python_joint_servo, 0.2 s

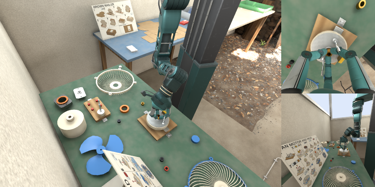R joints -85 -14 130 -35 -95 -126, 165 226 848, 0 0 -100, -93 -36 0, 12, tips 0 -12 152, 14 8 152, -13 8 152. Torso joints 702. Base. Camera 403 676 1479, -21 -69 -69, -97 24 5
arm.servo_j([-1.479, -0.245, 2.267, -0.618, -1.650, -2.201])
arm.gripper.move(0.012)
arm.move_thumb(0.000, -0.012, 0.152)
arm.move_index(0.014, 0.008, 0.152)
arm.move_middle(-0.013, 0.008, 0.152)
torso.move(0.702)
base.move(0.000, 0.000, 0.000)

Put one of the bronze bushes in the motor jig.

arm.servo_j([-1.479, -0.249, 2.254, -0.617, -1.637, -2.191])
arm.gripper.move(0.000)
arm.move_thumb(0.001, -0.004, 0.148)
arm.move_index(0.002, -0.002, 0.144)
arm.move_middle(-0.004, 0.005, 0.148)
